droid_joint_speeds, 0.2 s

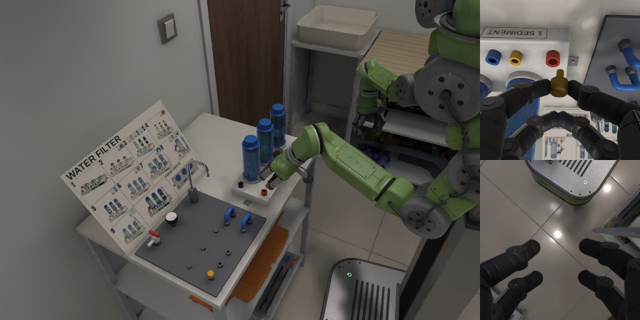R joints 63 -36 70 46 139 116 45, 187 -426 -4, -15 21 -97, 83 56 0, 38, tips 18 -27 147, 18 27 146, -18 27 147, -18 -27 147. L joints -24 -32 38 99 15 -84 -51, 467 65 118, 57 -9 -82, 17 99 1, 11, tips 18 12 145, 18 -15 146, -18 -6 145, -18 3 145. Torso joints 821. Base. Camera 225 837 912, 29 -69 -66, -94 -34 -5

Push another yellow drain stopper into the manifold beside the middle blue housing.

[0.00, 0.01, -0.01, -0.01, 0.01, -0.01, 0.01, 0.70, 0.000, 0.000, 0.000, 0.000, 0.000, 0.000, 0.000, 0.000, 0.000, 0.000, 0.000, 0.000, -0.74, 0.30, 0.02, -0.31, -0.35, -0.19, 0.81, 1.00, 0.000, 0.000, 0.000, 0.000, 0.000, 0.000, 0.000, 0.000, 0.000, 0.000, 0.000, 0.000, 0.004, 0.000, 0.000, 0.00]
